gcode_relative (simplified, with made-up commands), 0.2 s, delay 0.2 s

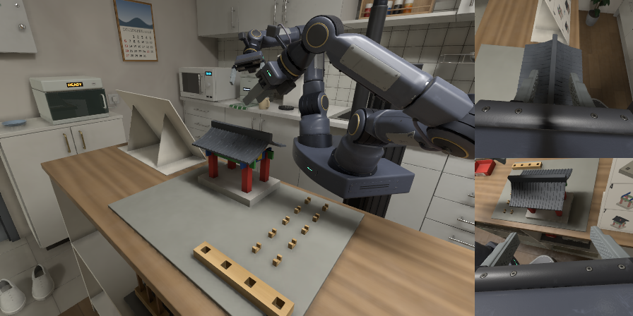R 410 -108 1202, 29 70 -65, 83 -53 -19, 110. L 453 214 1173, 48 -58 -66, -77 -64 0, 47. Base. Camera 610 846 1269, -16 -91 -38, -99 17 1

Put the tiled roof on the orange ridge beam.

T2 G91 G1 X-8.7 Y10.3 Z21.8 A0.0 B0.0 C0.2 S108.1
